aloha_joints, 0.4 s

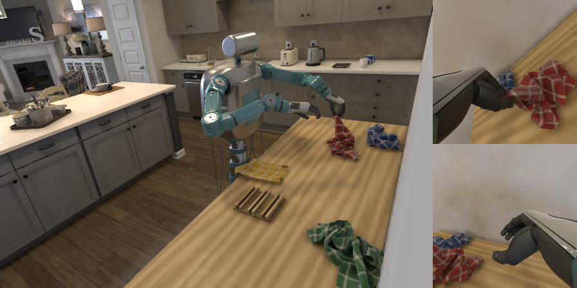R joints 57 60 -52 122 37 -42 83, 542 -162 1130, 34 63 -69, 93 -12 35, 40, tips 15 20 124, 21 75 125, 4 74 126. L joints 73 34 -70 99 34 -80 63, 588 155 1019, 11 2 -99, -99 -4 -11, 0, tips 13 -37 125, 17 -51 126, 3 -48 126. Torso joints 355. Base. Camera 928 -1404 1616, -56 71 -43, 81 58 -11
[1.272, 0.598, -1.217, 1.732, 0.595, -1.388, 1.093, 0.00, 0.013, -0.037, 0.125, 0.017, -0.051, 0.126, 0.003, -0.048, 0.126, 1.001, 1.045, -0.906, 2.128, 0.653, -0.732, 1.446, 0.41, 0.015, 0.020, 0.124, 0.021, 0.075, 0.125, 0.004, 0.074, 0.126, 0.355, 0.000, 0.000, 0.000]

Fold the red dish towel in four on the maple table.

[1.365, 0.565, -1.175, 1.765, 0.618, -1.411, 1.010, 0.00, 0.017, -0.064, 0.115, 0.020, -0.035, 0.119, 0.005, -0.040, 0.121, 0.922, 1.037, -0.838, 2.166, 0.541, -0.768, 1.633, 0.41, 0.015, 0.020, 0.124, 0.021, 0.075, 0.125, 0.004, 0.074, 0.125, 0.355, 0.000, 0.000, 0.000]
